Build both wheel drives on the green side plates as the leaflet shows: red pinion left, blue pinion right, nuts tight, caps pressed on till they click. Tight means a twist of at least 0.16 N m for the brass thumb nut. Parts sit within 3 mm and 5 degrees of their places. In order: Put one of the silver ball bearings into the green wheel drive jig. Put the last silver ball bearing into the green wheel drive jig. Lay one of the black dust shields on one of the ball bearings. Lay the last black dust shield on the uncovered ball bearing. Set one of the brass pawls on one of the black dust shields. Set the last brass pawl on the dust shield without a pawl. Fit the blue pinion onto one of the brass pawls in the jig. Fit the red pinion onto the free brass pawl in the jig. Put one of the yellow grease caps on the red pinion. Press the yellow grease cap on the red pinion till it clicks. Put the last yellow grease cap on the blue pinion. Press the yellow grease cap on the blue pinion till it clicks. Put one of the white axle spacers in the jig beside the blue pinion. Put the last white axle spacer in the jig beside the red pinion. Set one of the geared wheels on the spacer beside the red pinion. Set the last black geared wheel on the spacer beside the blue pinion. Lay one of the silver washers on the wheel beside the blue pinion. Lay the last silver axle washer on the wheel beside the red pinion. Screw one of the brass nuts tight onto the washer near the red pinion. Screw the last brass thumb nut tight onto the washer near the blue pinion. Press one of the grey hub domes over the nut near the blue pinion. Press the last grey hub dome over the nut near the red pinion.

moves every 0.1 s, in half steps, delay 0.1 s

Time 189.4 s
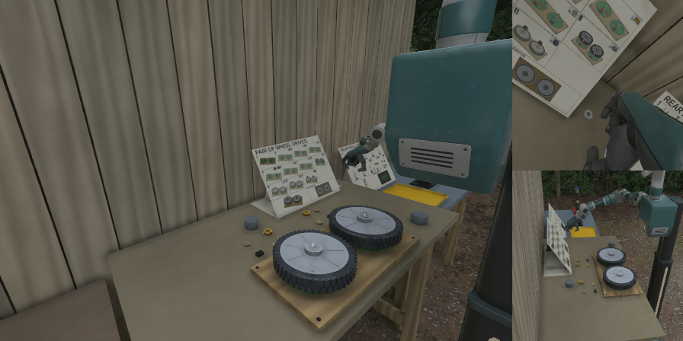C518 R606604545499600499438500578030t516516607i516578608m507544574r490541566l479539560e672533465

R450566574
R452572556e401562531
R467566532
R484550514504500499500
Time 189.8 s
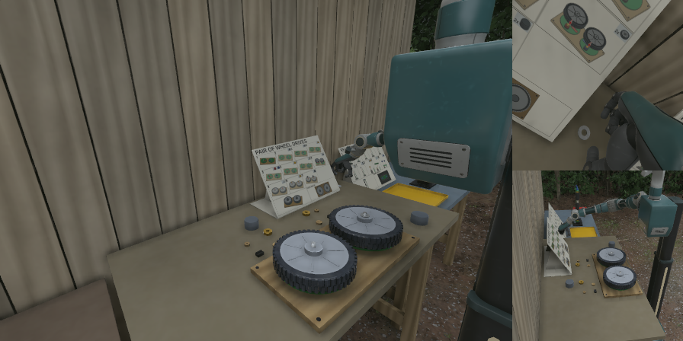C518 R597616557499600498438501578030t516516607i516578608m507544574r490541566l479539560e657545470

R496526501
R499508496
hold
hold
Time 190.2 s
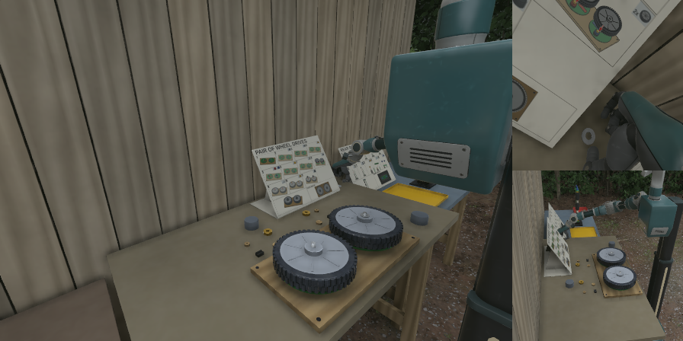C518 R596621558499600500438500578030t516516607i516578608m507544574r490541566l479539560e652548471

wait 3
R499496496
hold
R499496496
hold
hold
R501514496t501505499i501495500
R500530498
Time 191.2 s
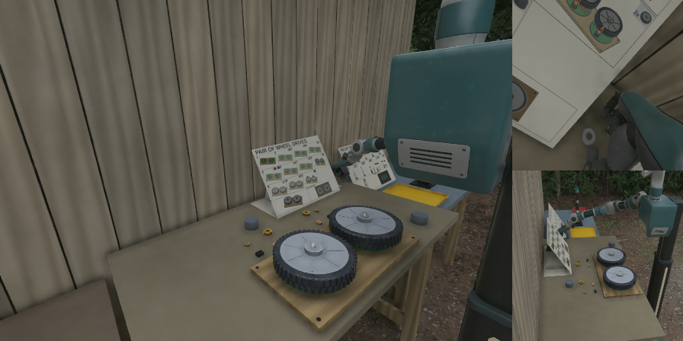C518 R596621558499600500438500578030t516516607i516578608m507544574r490541566l479539560e652548471

R498540498i501495500
R498532498t500503500i500495500
R501518496i500495500
R501506496t500502500i500495500
